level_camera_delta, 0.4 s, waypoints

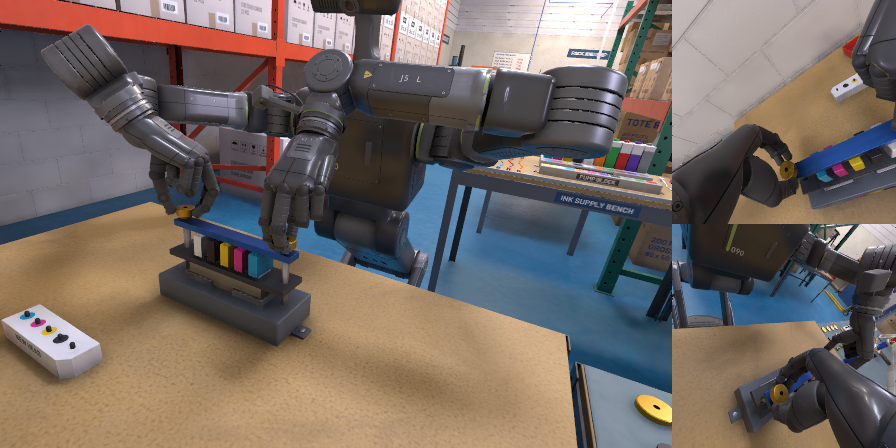R -216 215 550, 0 100 0, 99 0 14, 24, tips 13 27 124, 24 66 125, 6 66 126, -10 43 55, -22 42 51. L -48 214 466, 0 100 0, 31 0 95, 24, tips 17 -27 125, 24 -66 125, 6 -66 126, -10 -43 56, -22 -41 51. Base. Camera 1161, 3 38 93, 100 -9 0

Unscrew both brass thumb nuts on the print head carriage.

R500501500500602500505t501498500i500503500m500503499r500498504l500498504 L501501500500601499505t499503500i500499500m500497500r500502502l501501501 B500500500
